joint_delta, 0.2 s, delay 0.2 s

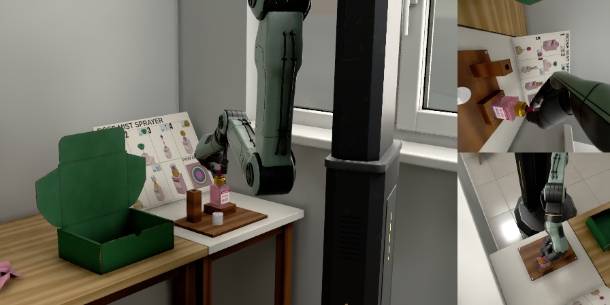R joints 54 0 106 6 -52 -63, 406 -457 150, -7 -67 -74, 99 -12 2, 1, tips 18 43 148, 21 72 150, 8 54 77, -14 51 68. Torso joints 744. Camera -366 1412 669, 36 -91 -22, -93 -37 1

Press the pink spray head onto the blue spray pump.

R500500486501510498499t505514496i502486495m500501499r500500500
